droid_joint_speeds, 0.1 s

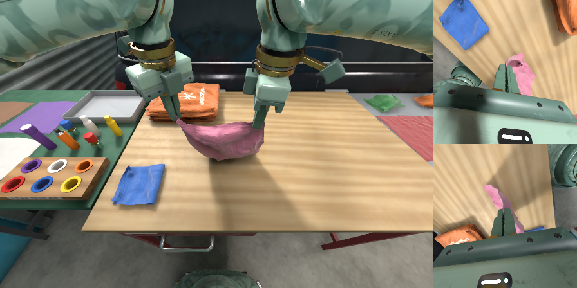R joints 125 30 -89 108 147 -116 38, 461 -97 1029, 5 0 -100, -98 18 -5, 2. L joints 120 30 -84 103 146 -122 -20, 488 103 1031, 6 -1 -100, 68 -73 5, 3. Torso joints 219. Base. Head 0 49. Camera 198 0 1250, 66 0 -75, 0 -100 0

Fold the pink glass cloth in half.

[0.09, 0.06, 0.07, 0.10, 0.14, -0.04, -0.08, 1.00, 0.29, 0.06, -0.16, 0.14, 0.14, 0.18, 0.65, 0.95, 0.000, 0.000, 0.000, 0.00, 0.00, 0.00]
